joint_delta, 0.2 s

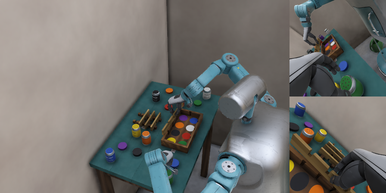R joints 127 32 -99 117 71 -76 80, 530 -76 960, 1 0 -100, 99 15 1, 4, tips 16 38 125, 21 57 125, 4 56 125. L joints 109 88 -79 132 119 -69 -32, 372 265 947, 0 0 -100, -26 97 0, 56, tips 15 -11 124, 21 -83 126, 4 -83 125. Torso joints 177. Base. Camera -55 914 2004, 49 -61 -62, -82 -57 -8

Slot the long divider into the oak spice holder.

R505520502597493471572496t500514495i500492497m500494497 L501500501501500499501501t500500500m500500500 B500500500
